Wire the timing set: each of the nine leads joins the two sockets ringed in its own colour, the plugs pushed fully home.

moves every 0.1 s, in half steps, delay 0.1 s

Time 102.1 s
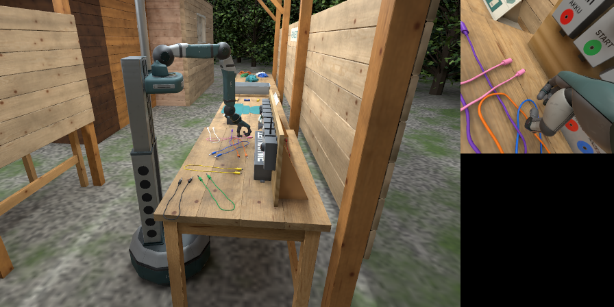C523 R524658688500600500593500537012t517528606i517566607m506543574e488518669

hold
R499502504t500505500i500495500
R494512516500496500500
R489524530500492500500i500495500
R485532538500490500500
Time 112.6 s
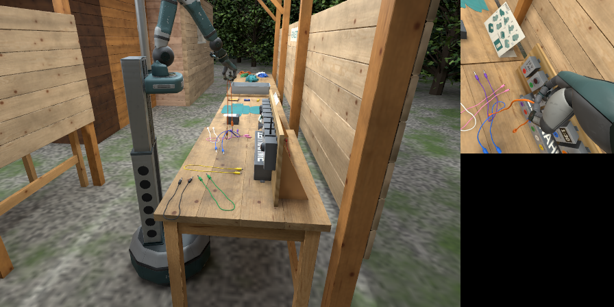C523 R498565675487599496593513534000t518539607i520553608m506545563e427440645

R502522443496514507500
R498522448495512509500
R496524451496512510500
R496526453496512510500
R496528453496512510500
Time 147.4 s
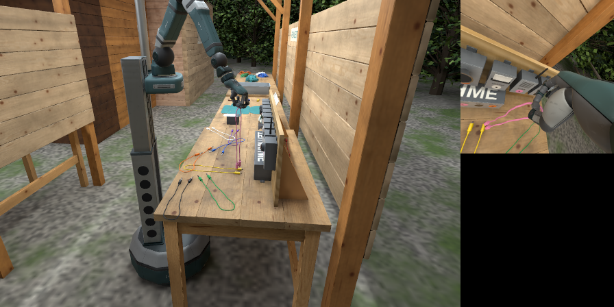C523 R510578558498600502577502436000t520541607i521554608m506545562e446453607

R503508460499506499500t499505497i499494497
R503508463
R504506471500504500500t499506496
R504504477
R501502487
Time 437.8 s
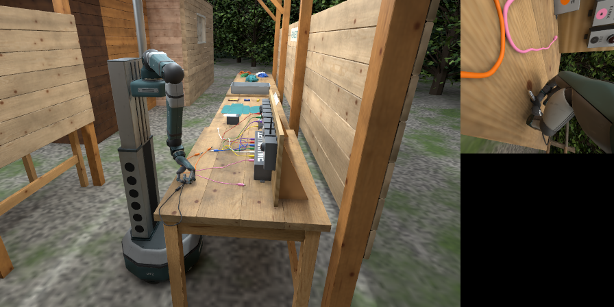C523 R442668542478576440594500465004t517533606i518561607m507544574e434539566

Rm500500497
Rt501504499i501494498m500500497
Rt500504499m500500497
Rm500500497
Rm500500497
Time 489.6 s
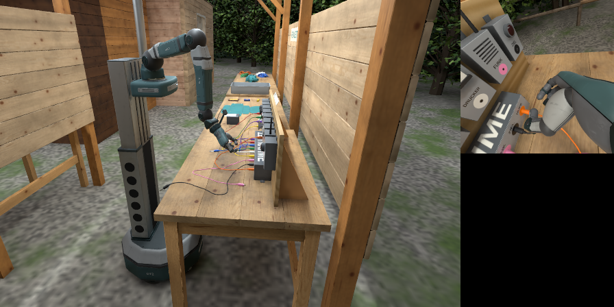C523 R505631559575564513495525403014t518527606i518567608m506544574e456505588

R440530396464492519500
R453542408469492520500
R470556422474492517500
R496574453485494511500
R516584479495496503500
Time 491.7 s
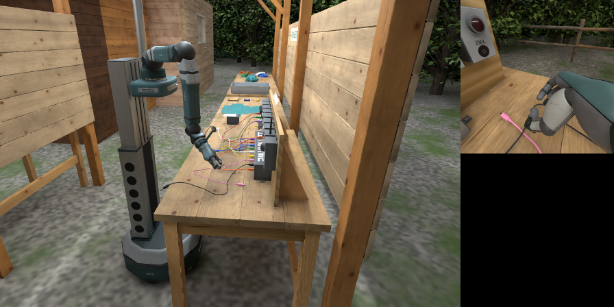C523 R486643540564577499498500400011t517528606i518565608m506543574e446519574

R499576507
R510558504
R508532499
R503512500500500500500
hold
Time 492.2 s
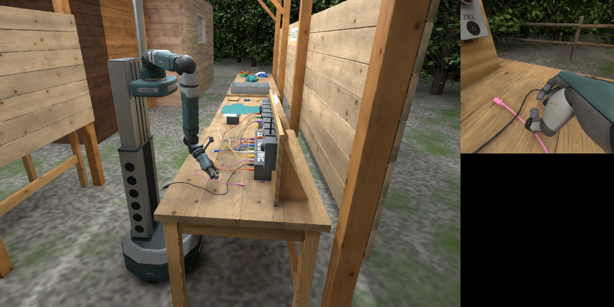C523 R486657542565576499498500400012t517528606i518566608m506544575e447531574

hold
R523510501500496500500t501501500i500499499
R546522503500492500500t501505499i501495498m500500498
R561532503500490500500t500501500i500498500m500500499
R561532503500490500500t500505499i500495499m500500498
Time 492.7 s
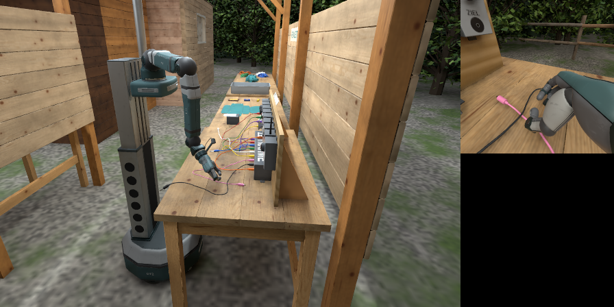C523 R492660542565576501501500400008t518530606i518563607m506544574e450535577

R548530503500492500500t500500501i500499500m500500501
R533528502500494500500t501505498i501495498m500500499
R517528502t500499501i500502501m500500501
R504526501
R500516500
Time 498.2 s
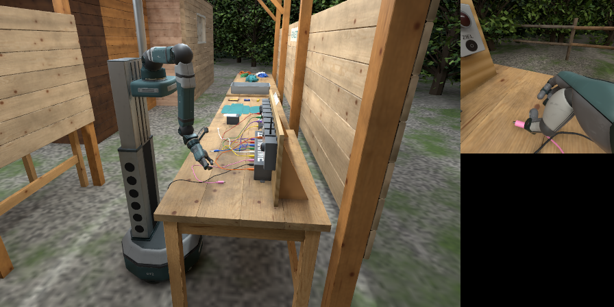C523 R478640543564576497494501400014t517526606i517568607m507543574e444514573

hold
R501500501
hold
R501504501
R500522500500498503500t500503499i500497499m500500499
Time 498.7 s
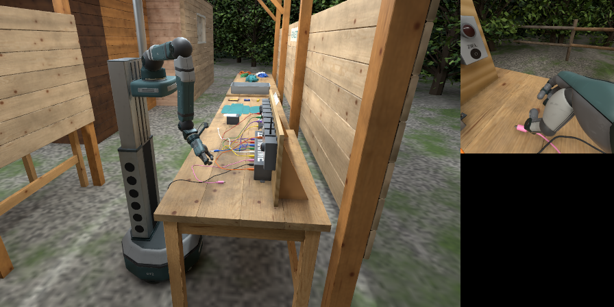C523 R479639543564576497494501400014t517526606i517568607m507543574e444512574

R500546500499496507500t500501500i499500500m499500500
R499566501499494510500t500505499i500496499m500500499
R500574503499494510500t500508497i501493497m500500497
R499566501501494508500t501510496i502491496
R499552501502496507500t500496502i500502502m500500502
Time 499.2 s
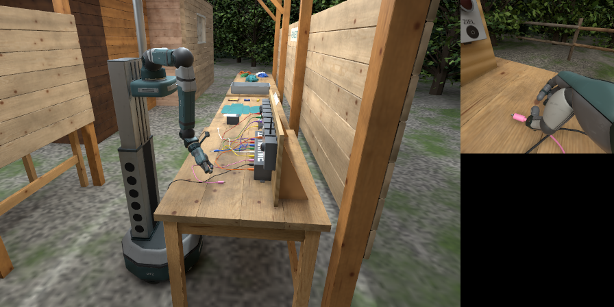C523 R478656544558581500500500400001t518536603i519560604m506543571e445526572

R497528500t500493503m500500502
R499510499m500500502
Rm500500501
R500500500
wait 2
R520514502499496501500
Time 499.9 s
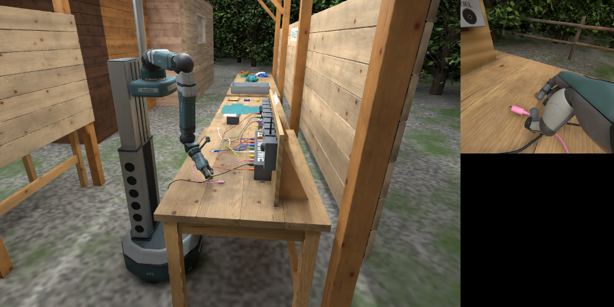C523 R478658544558582501500501400011t518528606i518566608m506543574e445529572

R540530503499492501500
R548540503500490500500
R544538502500492500500
R528534501
R510530501
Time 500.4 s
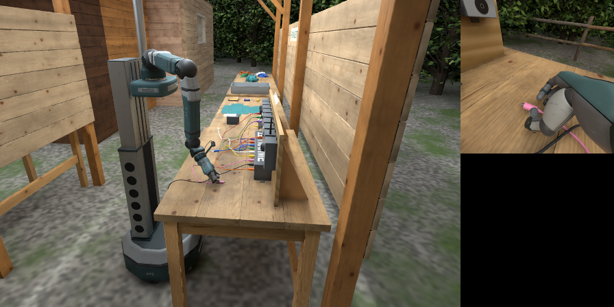C523 R488667545557582504507501400011t518528606i518566608m506543574e449538576

R501520501
hold
Ri499501500
Rt500505500i500495500
hold
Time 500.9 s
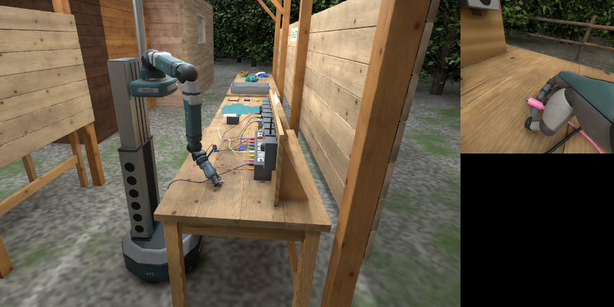C523 R488669545557582504507500400011t518528606i518565608m506543574e449540576

hold
Ri501495500
Ri500495500
Rt499497500i500495500
Rt500500499i500499499
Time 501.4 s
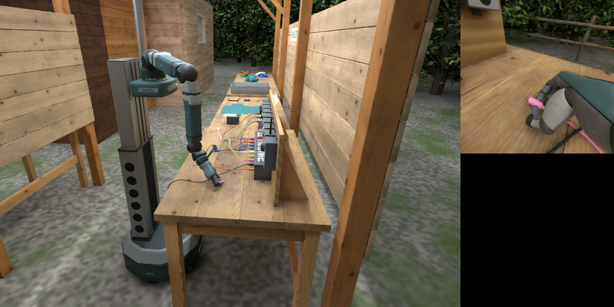C523 R488669544557582504507500400004t518532607i518558608m506543574e449540576

Rt500503498i500498498m500500498
Rt501506498i501497498m500500497
Rt500505498m500500497
Rt500505498i501495498m500500497
Rm500500497
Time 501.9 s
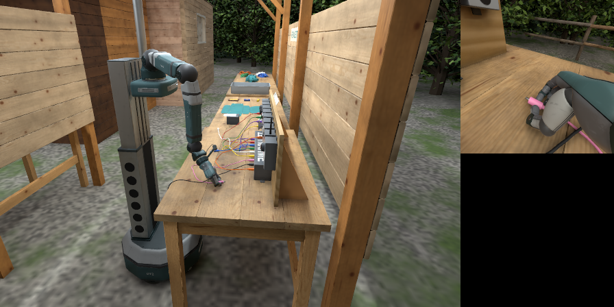C523 R488669545557582504507501400002t518534606i519558607m506543570e449540576

Rm500500497
R497496500t500506498i501493498m500500497
R492474501500502500500t501509496i502490495m500500497
R483448501i502491495m500500497
R475424502500504500500t501505498i501494497m500500497
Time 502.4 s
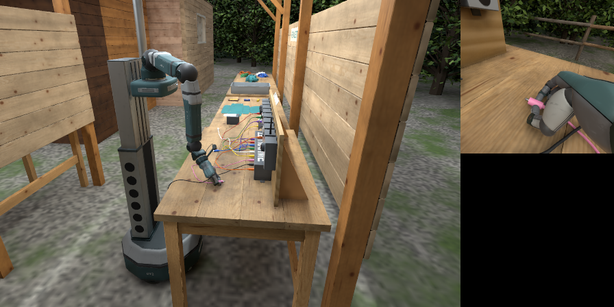C523 R487666545557582504506501400001t518534606i520557608m506544566e449535575

R473414503500504500500t501504498i500495497m500501498
R490410502509504502500t501506498i500494497m500501498
R514410502517504505500t501507497i500493496m500501499
R541422502526504507500t501508496i501491495
R560438502530504511500t501507497i501493496
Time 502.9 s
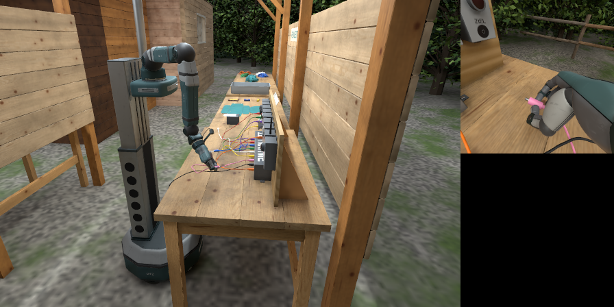C523 R485644545556583508502508400002t518534606i518558608m506545563e447510577

R571446501532502512500t501504499i501495498
R574448501531504514500t501505498i501494497
R571450501529504515500t501506497
R568450502528506517500t501508496i502492495
R570452503528506517500t501509496i502491495
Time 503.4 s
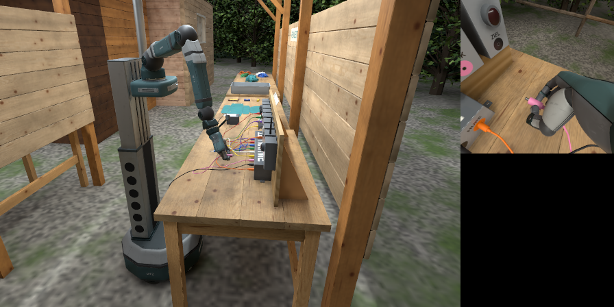C523 R502631546547584528496534406002t518534606i518558608m506545563e450497585

R571460501525506517500t501510495i502490494
R571476499519506514500
R569496497513504509500t502511495i502489494
R561514498507502504500t501511495
R551520497
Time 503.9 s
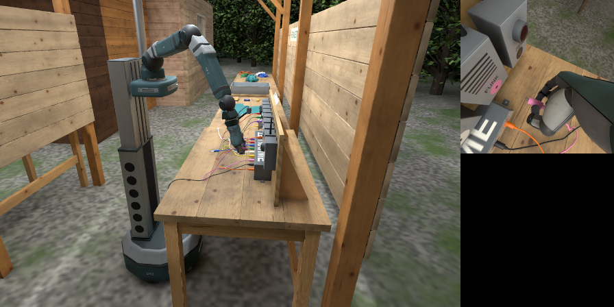C523 R521625546539582541487549414002t518534606i521557608m506545563e456503588

R531514498
hold
R500500500500500500500t503509496i499490495
Rt503506498i498494497
Rt502505498i498495497
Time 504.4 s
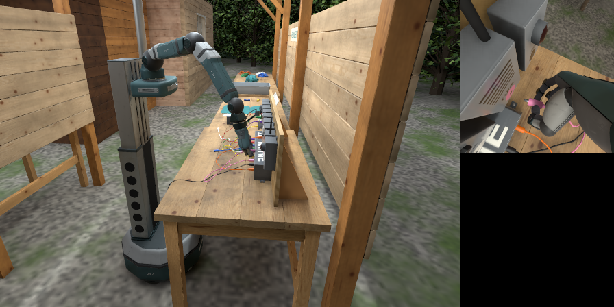C523 R525627546539582542487550414002t518534606i520557608m506545563e457507589

Rt502505498
hold
R508502499500502497500
R520504499500504494500
R528506498498506493500
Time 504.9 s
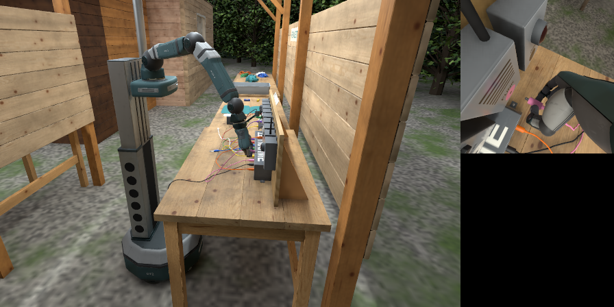C523 R526627546540582541486550414002t519534606i518558608m506545563e458508589

R530508500498508490500
R524506500
R520502499
R513498501
R506494502
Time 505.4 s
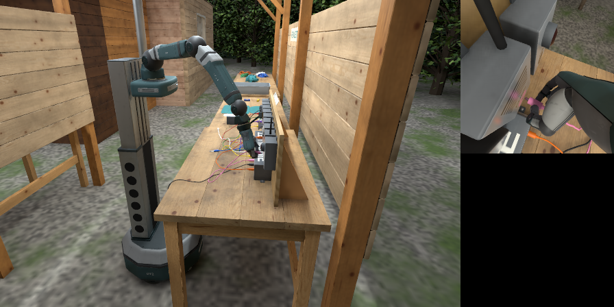C523 R533628546546580539485550414002t519534606i518558608m506545563e460511590

R501492501
R503492497i501494497
R502496494t500505498
R500502494500502500500
R500506497t501506498
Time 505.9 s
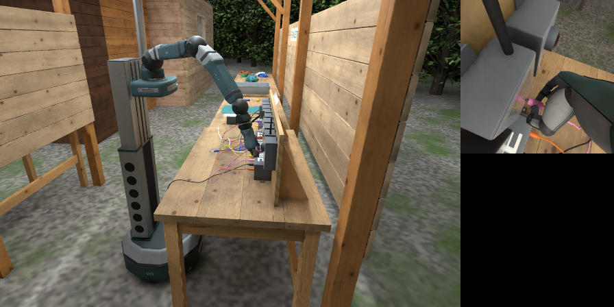C523 R533627545546580538485549414002t518534606i518557608m506545563e460511590

R501506501t501505498
R506502502t502506498
R508498499t502507497i501493496
Rt502508497i501492496
Rt503509496i502491495
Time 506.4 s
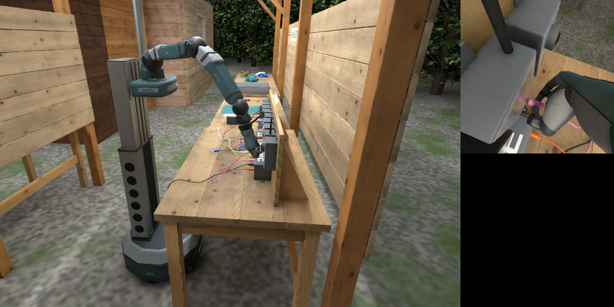C523 R534627545546580538485550415002t517534606i518557608m506545563e460511590

Rt503510495i502490494
Rt503512495i502489494
Rt503511495
R506498500496494499500t504518490i504483489m500500501
R506498500491488495500t504524485i505479484
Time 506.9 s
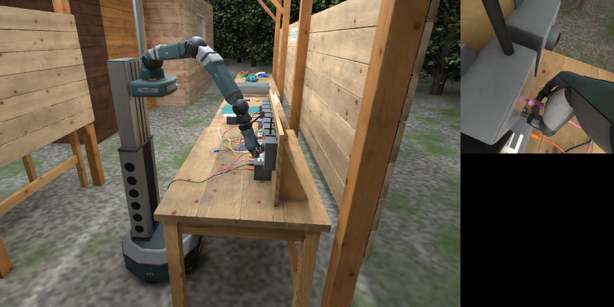C523 R534627546546580538487548413001t518535606i519557607m506545563e460511590

R506498500490488494500i505478484
Rt504524485m500500499
R508496499
R511496499
R517496499
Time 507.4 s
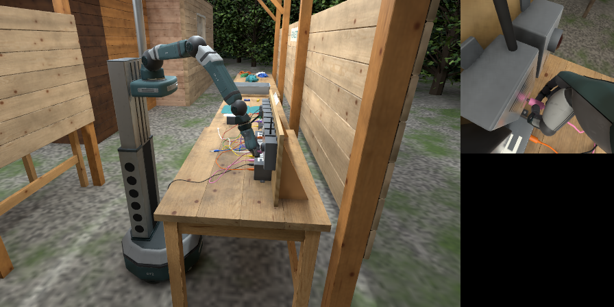C523 R534627545546581537491546412000t517535606i518557608m506545563e460511590

R518496497
R520492499
R520490499
R518494500
R516498500
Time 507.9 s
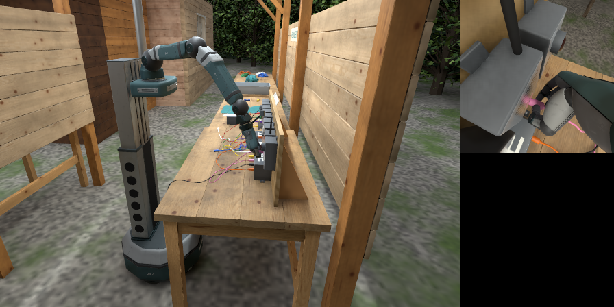C523 R536627545546580537491546412000t517536606i518557608m506545563e460512590

hold
R512496495
hold
R513494498t504523484
hold
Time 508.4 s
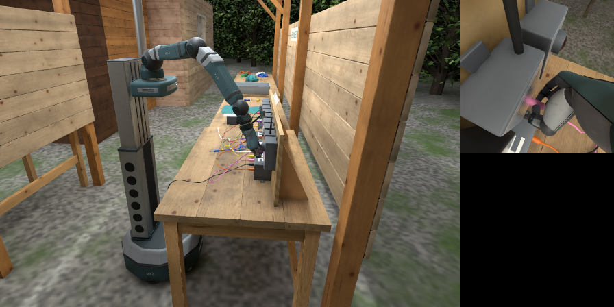C523 R536627545546580537491546412000t516536606i518557608m506545563e460512590

hold
R510496501t504522485i505478484
R506498500t503518488i504481487
R503498500t503516490i504483489
R500500500t502512494i502487493
Rt501504498i501495498
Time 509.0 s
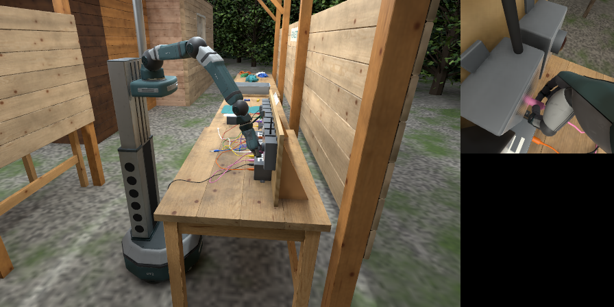C523 R536627545546580537491546411001t517535606i519557608m506545563e460511590

R503498500500500500500t499499500i498500500
Rt499497500i496502499
Rt500496499i499504499
Rt500494501i498507499m500499505
Rt501497500i498506499m500498507
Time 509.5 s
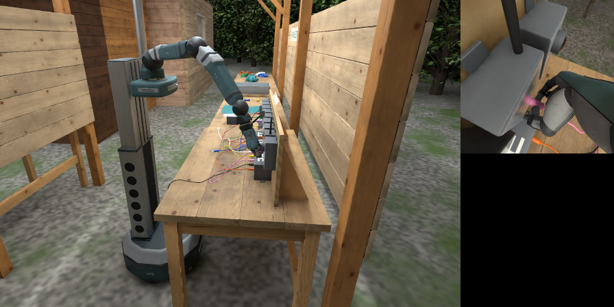C523 R536627545546580537491546412007t517531606i519561608m506545563e460511590

Ri499502499m500498507
Rm500500506
R500500500i500499500m500501505
hold
hold
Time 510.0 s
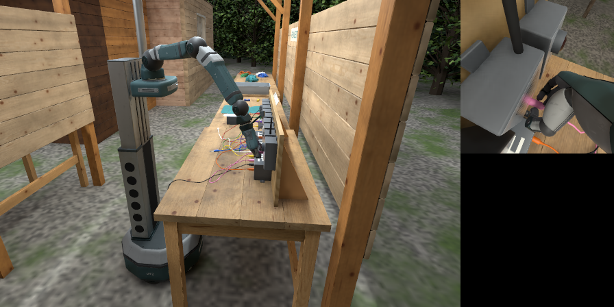C523 R536627545546580537491546411010t518529606i518565607m506543573e460511590

R481490497500502500500
R459478495500504500500t500499500i500501500
R437470495500506500500
R422470500500506500500t500497500i500503500
R403474504494502500500
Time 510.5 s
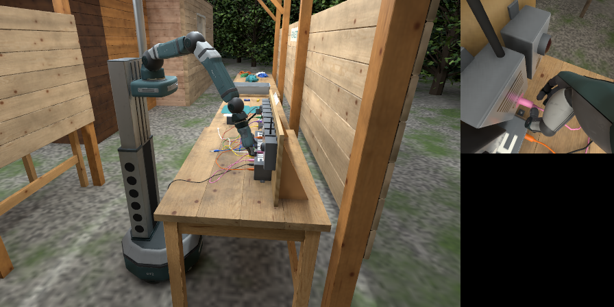C523 R527623544548581535488546412012t518528606i518566608m506544574e455501589

R383480506490498499500
R371490503487496499500
R367502499486494501500
R369524496483494501500
R375542496482496503500
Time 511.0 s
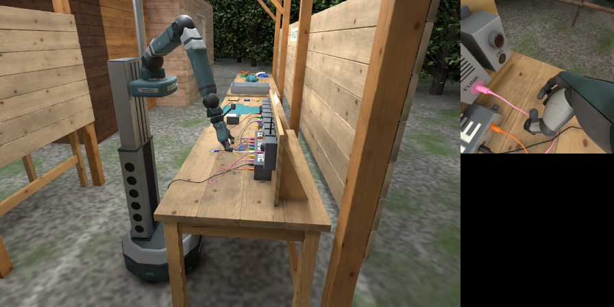C523 R492621545547584526491534406015t518526606i517568608m506544574e443488585

R378558499483496504500
R380562503482496505500
R381566507481496507500
R384568510481498507500
R386574508482500508500
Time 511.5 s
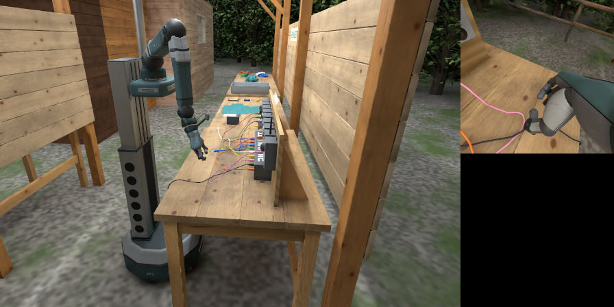C523 R462637546543589513493518402015t518526606i517568608m506544574e435499572

R387576504482502508500
R392574501481502510500
R399570499484504509500
R416558501486504509500
R438542501491504508500
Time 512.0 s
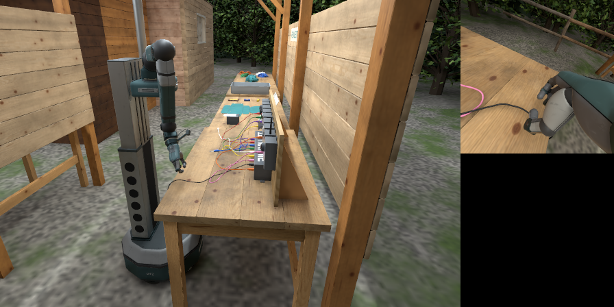C523 R438654546537593500490504401015t518526606i517568608m506544574e423520560

R465524501
hold
R496500499
hold
hold
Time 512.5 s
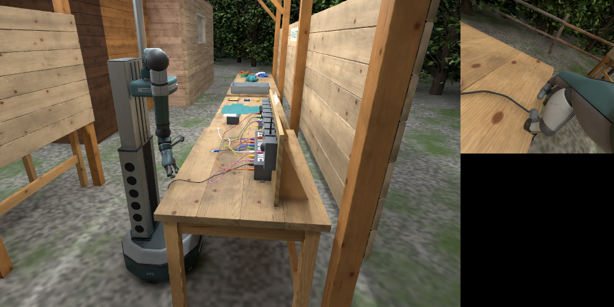C523 R432658546534594497489500401015t518526606i517568608m506544574e420524559

hold
hold
R499500501
hold
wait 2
R515512498500496500500t500501500i500498500
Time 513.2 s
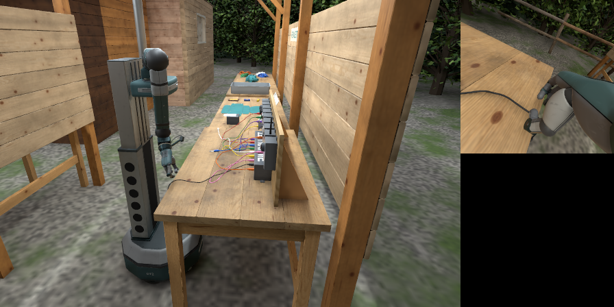C523 R432658546534594497489501401015t518526606i517568608m506544574e420524559

R532522497500492500500t500505499i501495498m500500498
R540528498500490500500t500503499i500498499m499500500
R534528498500492500500t500506498i500495498m500500498
R520528499500494500500t500499501i500501501m500500501
R508526499
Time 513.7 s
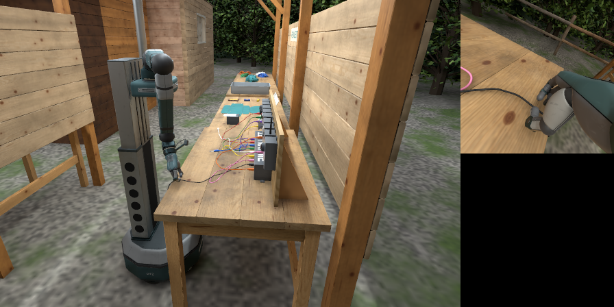C523 R439665545534594499496500400008t518531605i518563606m506543573e425530561

R501526501
R500524500
R500516500
hold
Rt500505501i500496501
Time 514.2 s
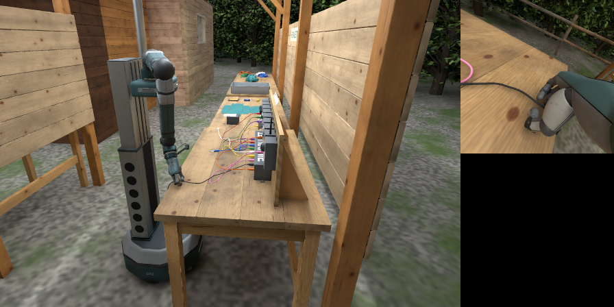C523 R439669545534594499496500400011t518528606i518565607m506544574e425534561

hold
Ri500495500
Ri500495500
Ri500495500
Rt499502500i500495500
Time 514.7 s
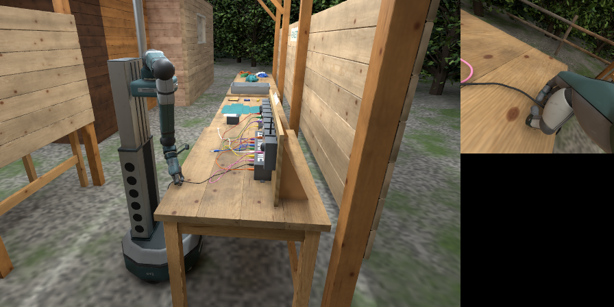C523 R439669545534594499496500400003t518533606i518559608m506544574e425534561

Rt499503500i500495500
Rt499503500i500495500
Rt500503500i501495500
Rt500503500i501495500
Rt500503500i501496499
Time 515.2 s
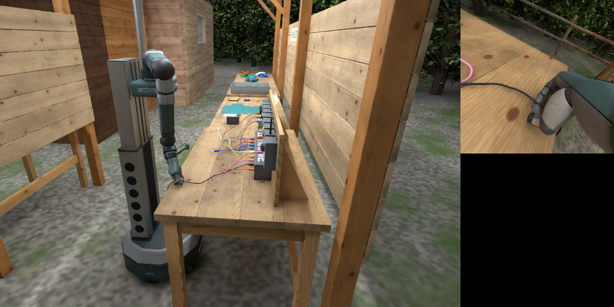C523 R439669545534594499496500400000t518537606i520551608m506544574e425534561

Rt499503500i500496499
Rt499501500
Rt500503498i501496497m500500499
Rt501508496i502492495m500500497
Rt501512494i502489493
